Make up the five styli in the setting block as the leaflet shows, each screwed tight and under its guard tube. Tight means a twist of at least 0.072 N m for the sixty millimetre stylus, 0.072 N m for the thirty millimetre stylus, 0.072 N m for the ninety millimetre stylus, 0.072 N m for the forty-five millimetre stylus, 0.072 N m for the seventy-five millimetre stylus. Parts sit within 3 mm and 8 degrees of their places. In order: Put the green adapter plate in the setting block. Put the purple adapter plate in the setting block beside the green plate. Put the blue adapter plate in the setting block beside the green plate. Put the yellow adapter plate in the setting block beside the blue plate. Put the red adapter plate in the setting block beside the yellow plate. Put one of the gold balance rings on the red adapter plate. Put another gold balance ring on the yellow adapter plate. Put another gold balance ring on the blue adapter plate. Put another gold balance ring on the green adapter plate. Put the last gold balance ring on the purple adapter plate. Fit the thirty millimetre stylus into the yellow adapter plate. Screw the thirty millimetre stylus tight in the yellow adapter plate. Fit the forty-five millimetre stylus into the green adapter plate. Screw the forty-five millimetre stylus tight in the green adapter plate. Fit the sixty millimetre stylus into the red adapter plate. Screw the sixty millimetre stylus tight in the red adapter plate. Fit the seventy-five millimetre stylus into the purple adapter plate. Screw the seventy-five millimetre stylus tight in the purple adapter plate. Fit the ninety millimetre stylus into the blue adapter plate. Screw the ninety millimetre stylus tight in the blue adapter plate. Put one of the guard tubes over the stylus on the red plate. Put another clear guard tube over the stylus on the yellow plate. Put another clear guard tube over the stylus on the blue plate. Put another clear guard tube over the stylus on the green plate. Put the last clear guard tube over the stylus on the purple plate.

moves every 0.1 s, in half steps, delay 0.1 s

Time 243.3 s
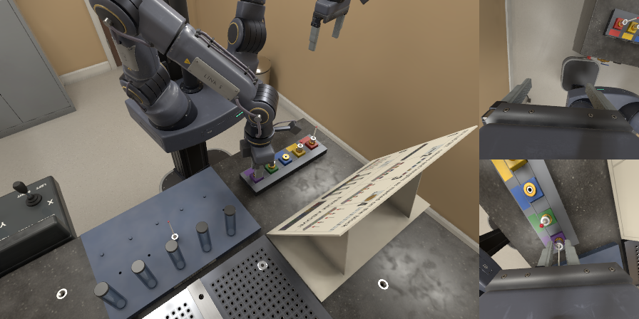C550 R508653370500600500545500411022e446547382 L562609465500600500426500432110e515539527

R498500501500392500500
R498500500500392500500
R500498500500388500500
R500498502500390500500
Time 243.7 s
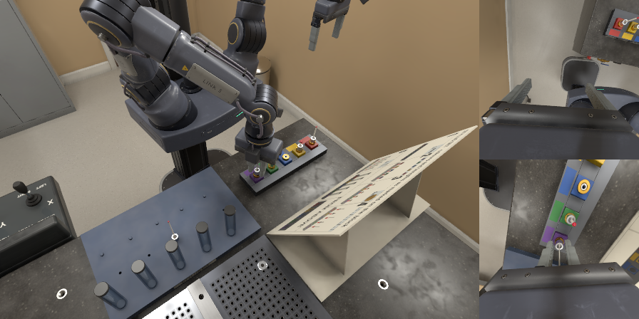C550 R508653370500600500596500473022e443550376 L562609465500600500426500432110e515539527

R498498501500392500500
R498500501500392500500
R498500500500388500500
R500498500500392500500
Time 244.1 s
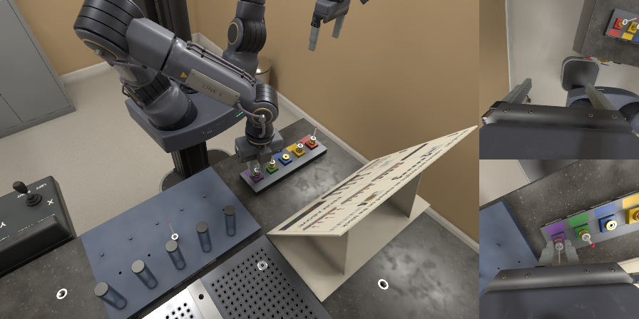C550 R508653370500600500585500553022e441554371 L562609465500600500426500432110e515539527

R500498502500398498500
R500500502500436498500
R498500501500478500500
R498498501
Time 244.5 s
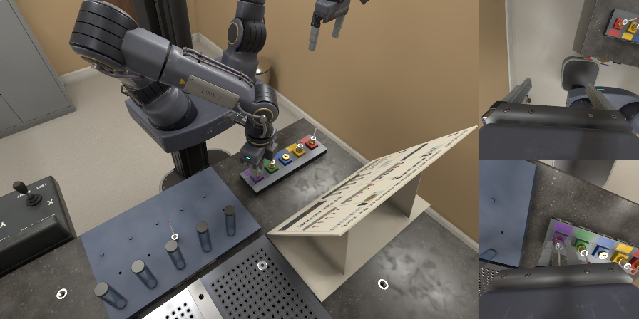C550 R508653370500600500550500587022e439556369 L562609465500600500426500432110e515539527

R498498501500500500477
hold
hold
hold
hold
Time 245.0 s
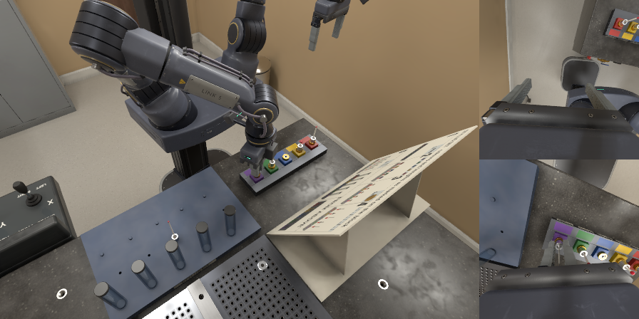C550 R508653370500600500550500587014e439556369 L562609465500600500426500432110e515539527

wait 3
R498498500500546500500
R498498500500592500500
R498500500498610500500
R498500501498610500500
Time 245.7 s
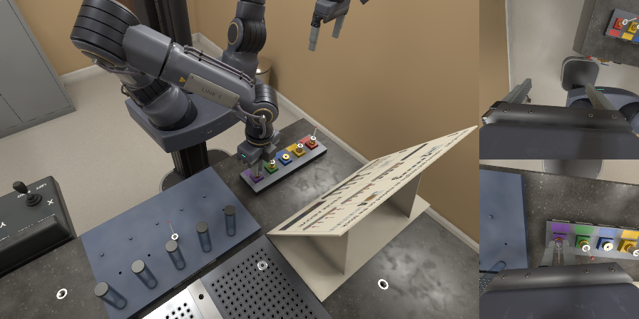C550 R508653370500600500582500558014e441553372 L562609465500600500426500432110e515539527

R498498501500612500500
R498500500500608500500
R498500500500610500500
R498500500500608500500
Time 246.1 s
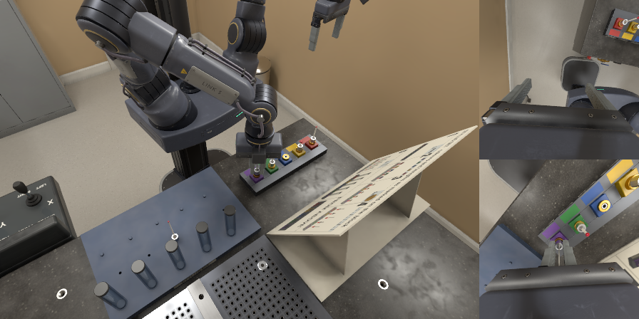C550 R508653370500600500598500478014e443550377 L562609465500600500426500432110e515539527

R498500500500612500500
R498500500500608500500
R498500500500608502500
R498500501500610502500
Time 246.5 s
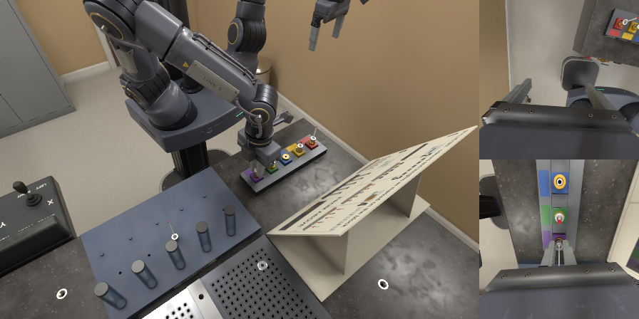C550 R508653370500600500550500413014e446547382 L562609465500600500426500432110e515539527

R498500501500610500500
R498500501500608500500
R498500501500610500500
R498500501500610500500
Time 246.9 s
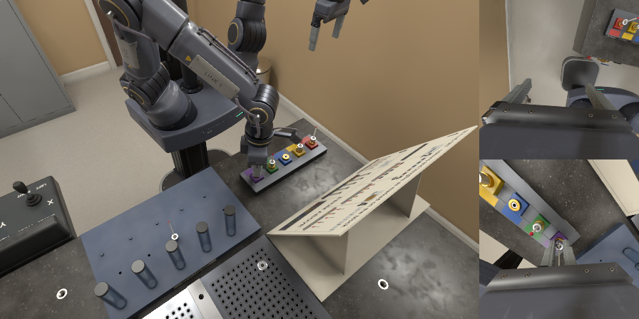C550 R508653370500600500469500405014e449545388 L562609465500600500426500432110e515539527

R498500501500612500500
R498500500500610500500
R498500500500610500500e514496520
R498500500500608500500
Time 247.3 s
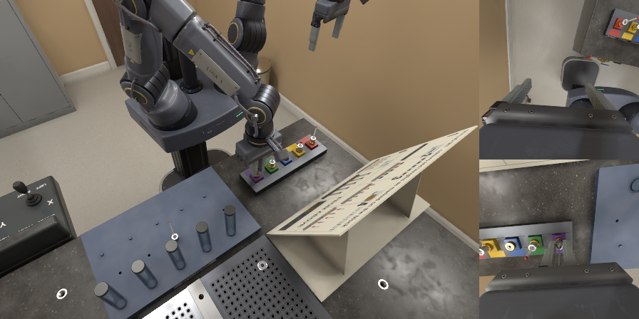C550 R508653370500600500409500459014e452543393 L562609465500600500426500432110e515539527

R498500500500608500500
R498500501500610500500
R498500501500610500500
R498500501500610500500
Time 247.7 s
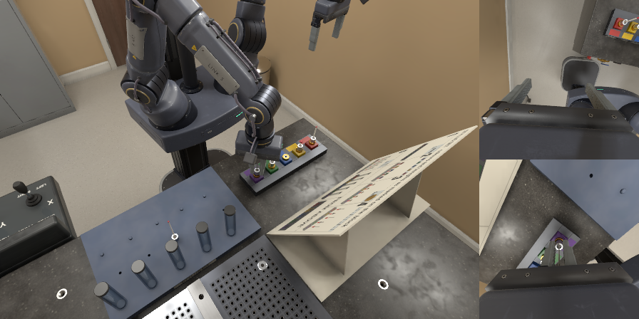C550 R508653370500600500408500540014e456542399 L562609465500600500426500432110e515539527

R498500501500610500500
R498500501500608500500
R498500500500610500500
R498500500500602502510
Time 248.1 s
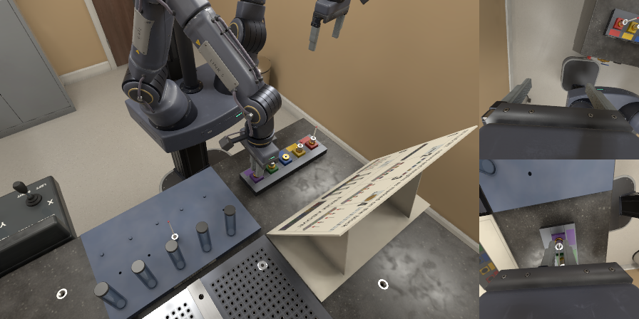C550 R508653370500600500468500595014e461542406 L562609465500600500426500432110e515539527

R498500500500562502508
R498500500498522500500
hold
hold
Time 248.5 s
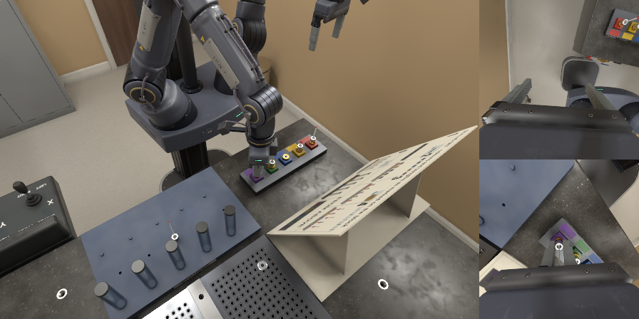C550 R508653370500600500507500600022e464542409 L562609465500600500426500432110e515539527

hold
R498500501500492500500
R498500501500452500500
R498498501500412500500
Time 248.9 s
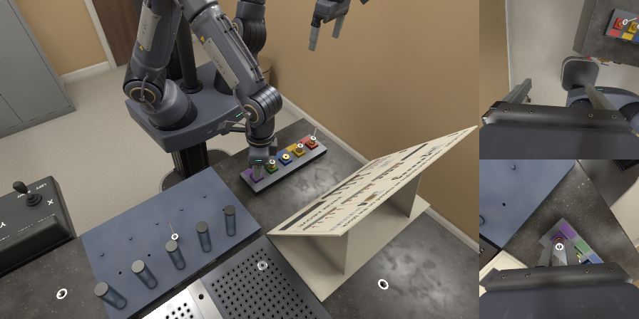C550 R508653370500600500500500600022e463542408 L562609465500600500426500432110e515539527

R498498500500394500500
R498498500500390500500
R498498500500390500500
R498498501500390500500
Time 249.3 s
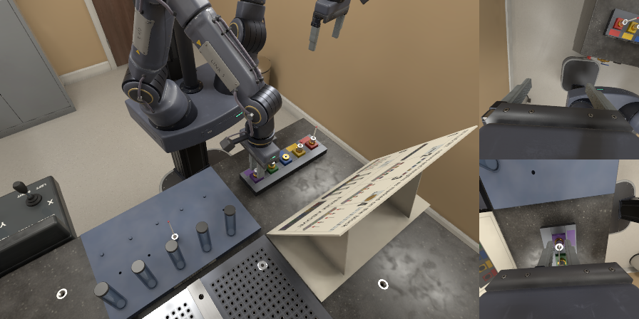C550 R508653370500600500428500569022e458542401 L562609465500600500426500432110e515539527

R498498501500392500500
R498498501500390500500
R498500501502390500500
R498500500502390500500
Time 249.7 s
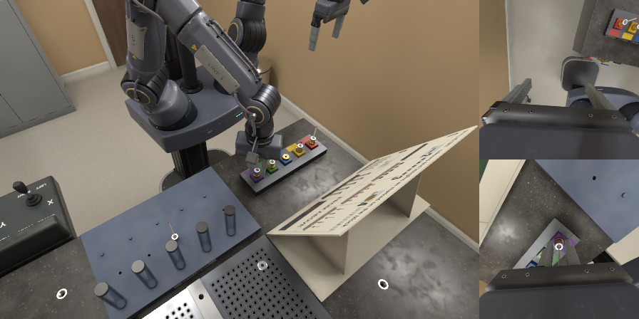C550 R508653370500600500400500494022e453543394 L562609465500600500426500432110e515539527

R500498500500390500500
R500498502500390500500
R498498501500392500500
R498498500500390500500
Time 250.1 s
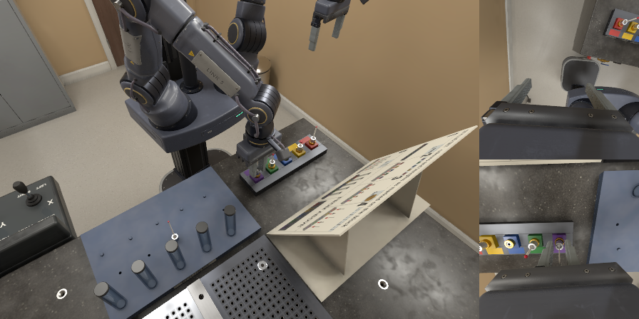C550 R508653370500600500437500423022e450545388 L562609465500600500426500432110e515539527

R498500500500390500500
R498500501500392500500
R498500501500390500500
R498498501500390500500
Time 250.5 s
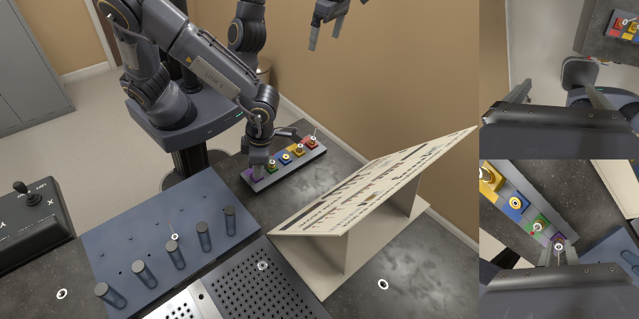C550 R508653370500600500515500401022e447547383 L562609465500600500426500432110e515539527

R498498501500392500500
R498500501500392500500
R500500500500390500500
R500498500500390500500
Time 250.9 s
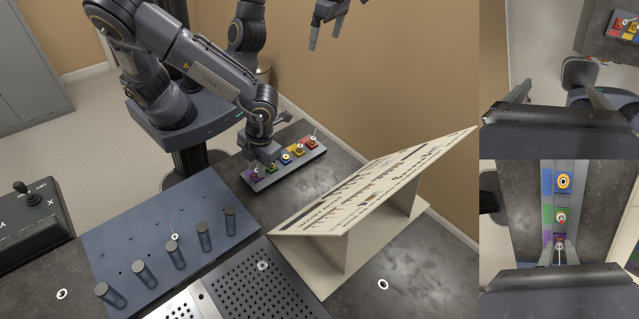C550 R508653370500600500583500444022e444550378 L562609465500600500426500432110e515539527

R498498501500390500500
R498500501500390500500
R498500501500390500500
R498498500500392500500
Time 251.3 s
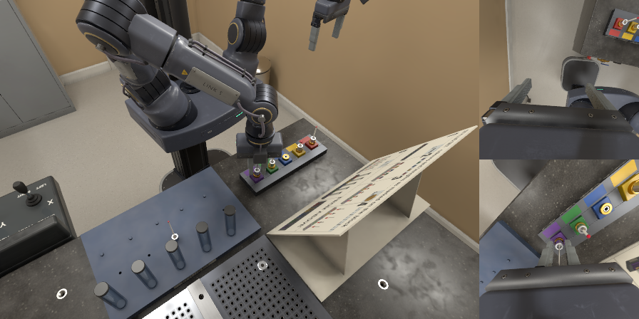C550 R508653370500600500597500525022e441553373 L562609465500600500426500432110e515539527

R500498500500392500500
R500498502500400500500
R498500501500436500500
hold
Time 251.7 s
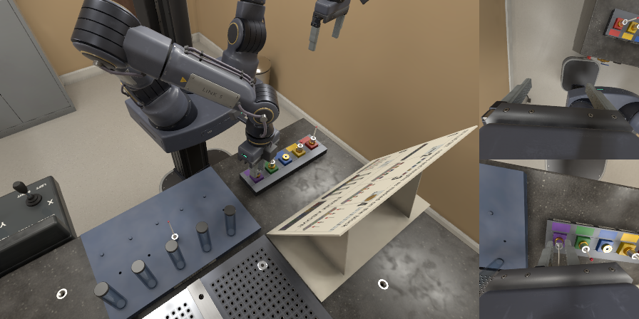C550 R508653370500600500554501584022e439556369 L562609465500600500426500432110e515539527

hold
R500498502500500500477
hold
hold
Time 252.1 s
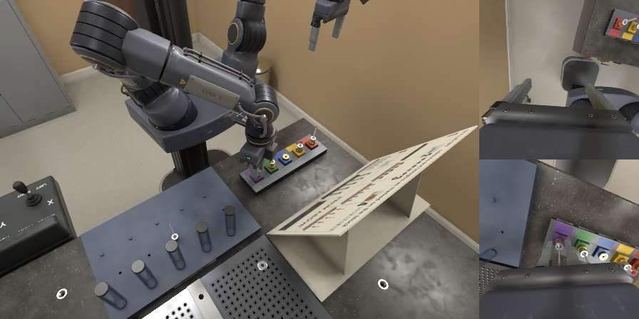C550 R508653370500600500550501587022e439556369 L562609465500600500426500432110e515539527

hold
hold
hold
hold
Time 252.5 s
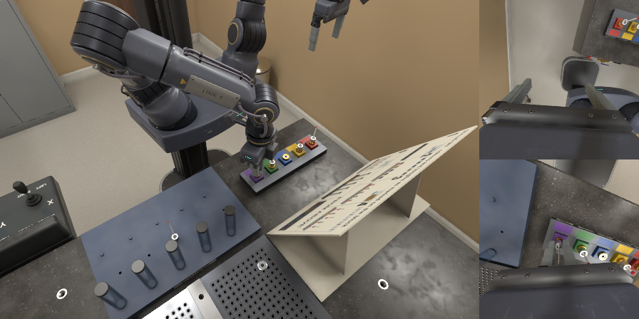C550 R508653370500600500550501587014e439556369 L562609465500600500426500432110e515539527

hold
R498498500500546498500
R498500500500594498500
R498500501500610500500
R498500501500608500500
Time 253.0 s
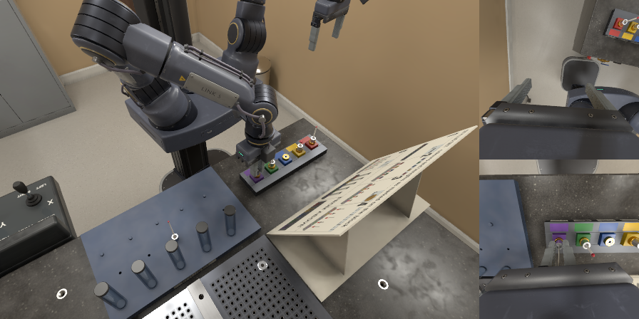C550 R508653370500600500588500548014e441554372 L562609465500600500426500432110e515539527

R498500501500610500500
R498500501500610500500
R498500500500610500500
R498500500500608500500
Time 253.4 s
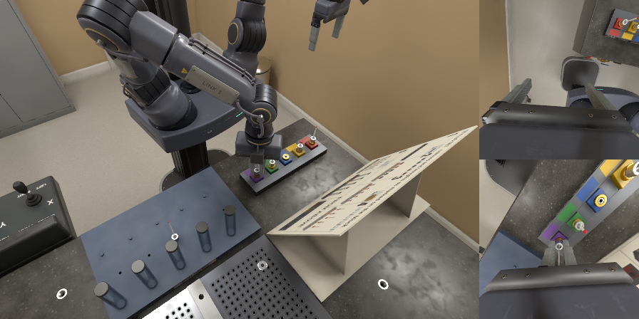C550 R508653370500600500594500467014e443550377 L562609465500600500426500432110e515539527

R498500500500608500500
R498500500500610500500
R498500500500612500500
R498500500500612500500
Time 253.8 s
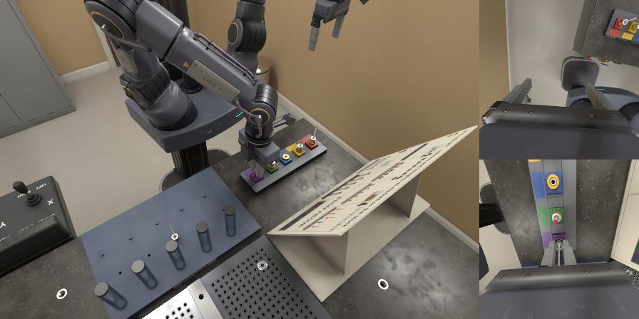C550 R508653370500600500540500408014e446547382 L562609465500600500426500432110e515539527

R498500501500610500500
R498500501500610502500
R498500501500610502500
R498500500500610500500
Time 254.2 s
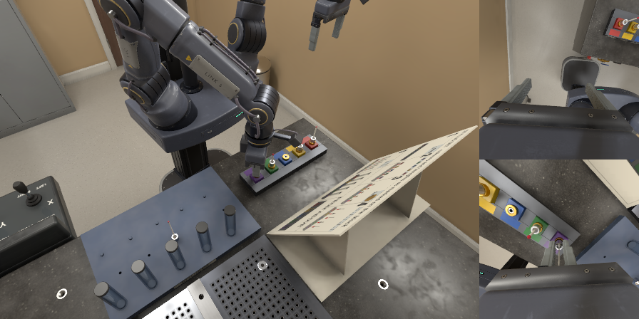C550 R508653370500600500458500409014e449545387 L562609465500600500426500432110e515539527

R498500500498608500500
R498500500500608500500
R498500500500610500500e514496520
R498500501500612500500
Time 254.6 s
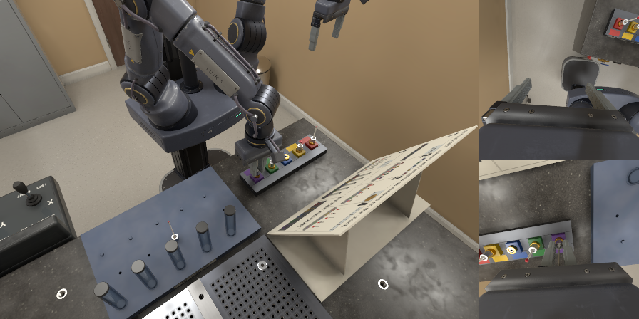C550 R508653370500600500405500469014e452543392 L562609465500600500426500432110e515540527

R498500501500610500500
R498500501500610500500
R498500501500608502500
R498500500500608500500
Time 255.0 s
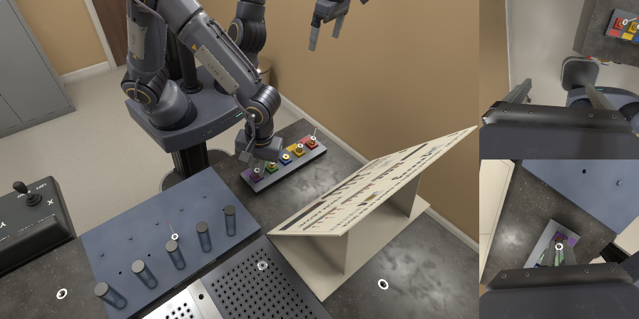C550 R508653370500600500413500549014e456542399 L562609465500600500426500432110e515540527

R498500500500610500500
R498500500500610500500
R498500501500608500500
R498500501498602500510
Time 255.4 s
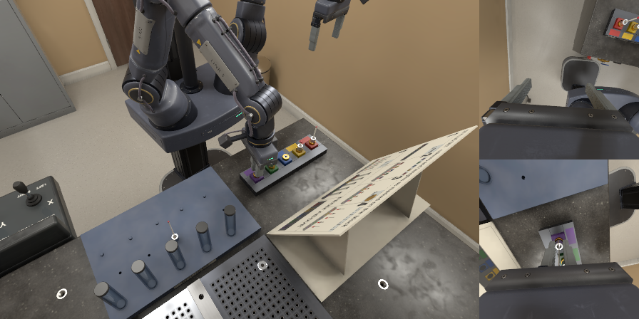C550 R508653370500600500478500598014e461542406 L562609465500600500426500432110e515540527

R498500500500562502509
R498500500500520500500
hold
R498500501500492500500
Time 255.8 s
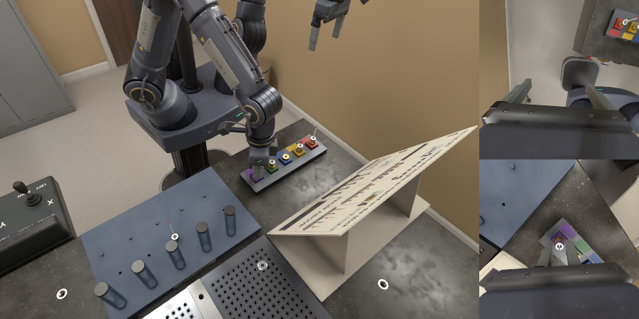C550 R508653370500600500506500600023e463542409 L562609465500600500426500432110e515540527

R498498501500454500500
R498498501500412500500
R498498500500394500500
R498500500500392500500
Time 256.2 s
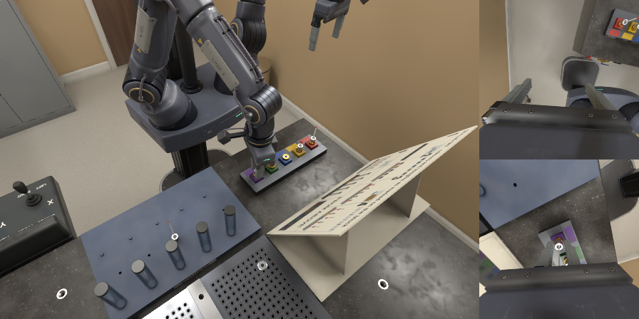C550 R508653370500600500453500589023e460542404 L562609465500600500426500432110e515540527

R498500500500388500500
R498498501500388500500
R498498501500390500500
R498498501500392500500
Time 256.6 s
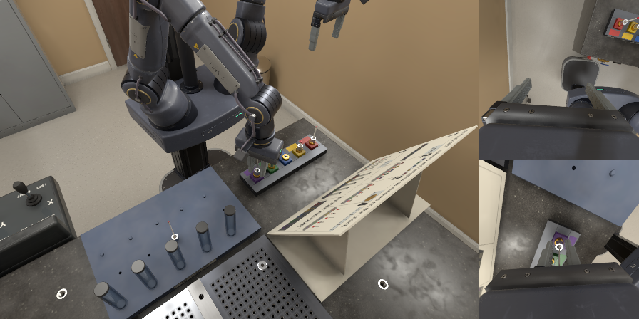C550 R508653370500600500403500524023e455543397 L562609465500600500426500432110e515540527

R498500500500392500500
R498500500500392500500
R498498500500390500500
R498498501500390500500
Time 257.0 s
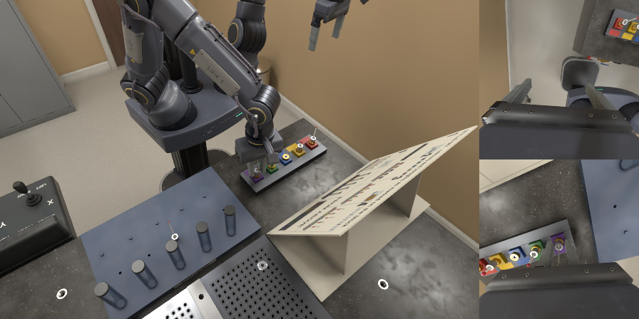C550 R508653370500600499416500445023e451544391 L562609465500600500426500432110e515540527

R498498501500390500500
R498498501502392500500
R500500502502390500500
R500500500500390500500
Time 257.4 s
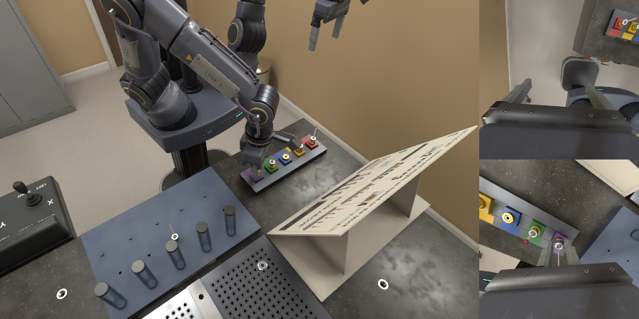C550 R508653370500600500485500401023e448546385 L562609465500600500426500432110e515540527

R498498500500392500500
R498498501500392500500
R498500501500388500500
R498500501500388500500
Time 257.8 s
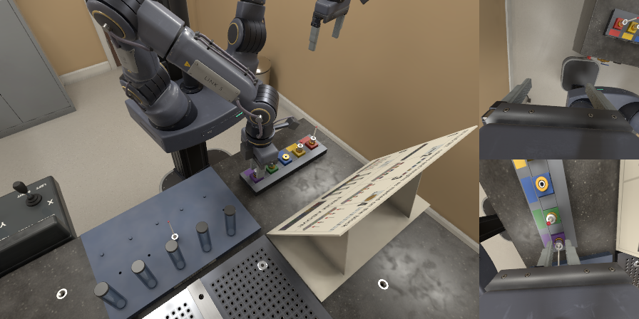C550 R508653370500600500563500423023e445549380 L562609465500600500426500432110e515540527

R498498501500392498500
R498498501500390498500
R498500500500392500500
R500500500500392500500
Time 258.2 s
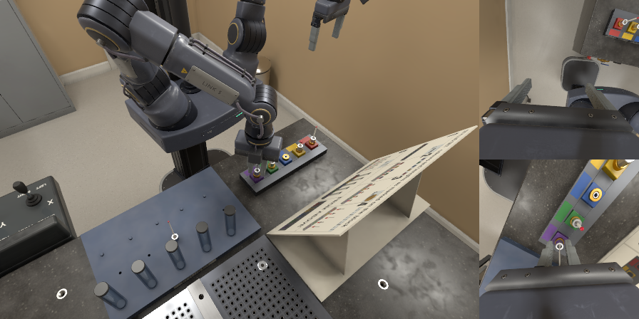C550 R508653370500600500600500495023e442552375 L562609465500600500426500432110e515540527

R500498502500392500500
R498498501498390500500
R498498500500390500500
R498500500500398500500
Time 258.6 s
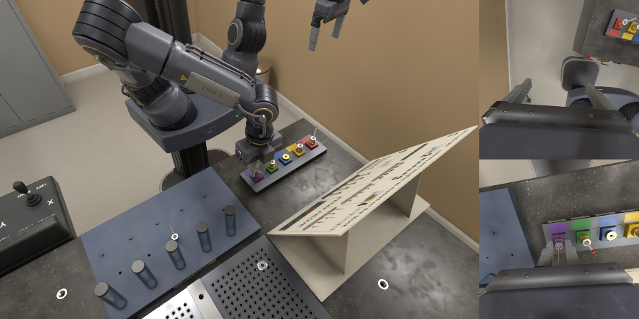C550 R508653370500600500571500570023e440555370 L562609465500600500426500432110e515540527

R500500502500438498500
hold
R498498501500498500500
R498498500500500500477
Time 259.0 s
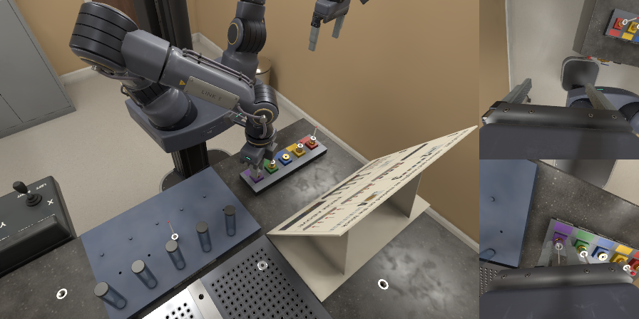C550 R508653370500600500549500587023e439557368 L562609465500600500426500432110e515540527

hold
hold
hold
hold
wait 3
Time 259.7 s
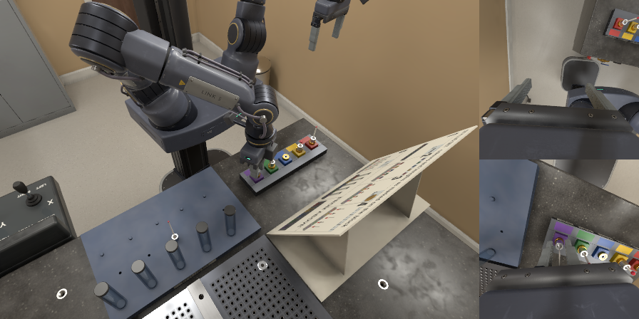C550 R508653370500600500549500587015e439557368 L562609465500600500426500432110e515540527

hold
hold
R498500501500546500500
R498500501500594500500
R498500501500608500500
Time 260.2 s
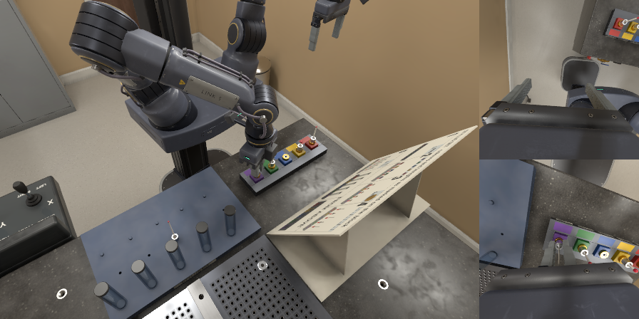C550 R508653370500600500569500572014e440555370 L562609465500600500426500432110e515540527

R498500501500608500500
R498500501500610500500
R498500501500608500500
R500500500500608500500
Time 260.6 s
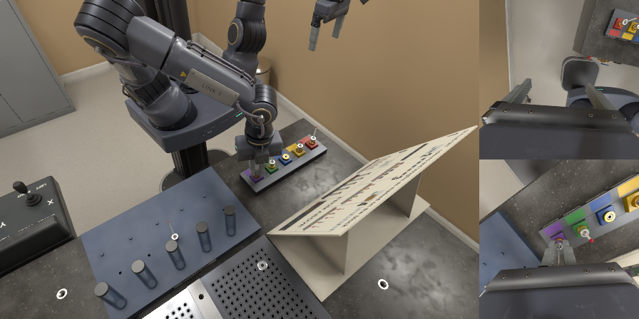C550 R508653370500600500600500499014e442551376 L562609465500600500426500432110e515540527

R500500500500610500500
R498500500500610500500
R498500500500612500500
R498500501500608500500
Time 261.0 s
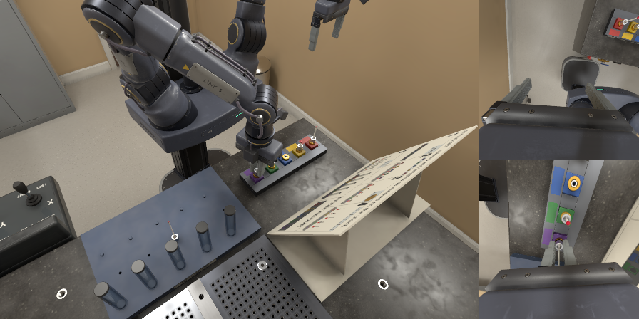C550 R508653370500600500566500424014e445548381 L562609465500600500426500432110e515540527

R498500501500608500500
R498500501500608500500
R498500500500610500500
R498500500500610500500e512494517
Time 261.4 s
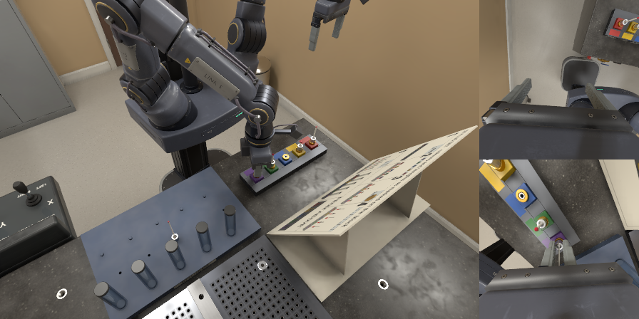C550 R508653370500600500490500401014e448546386 L562609465500600500426500432110e515540527

R498500500500610500500
R498500501500608500500
R498500501500610500500
R498500501500610500500
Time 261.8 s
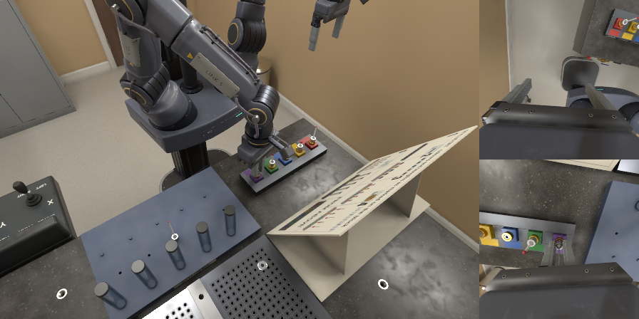C550 R508653370500600500419500441014e451544391 L562609465500600500426500432110e515540527

R498500500500610500500
R498500500500608500500
R498500500500610500500
R498500500500610500500
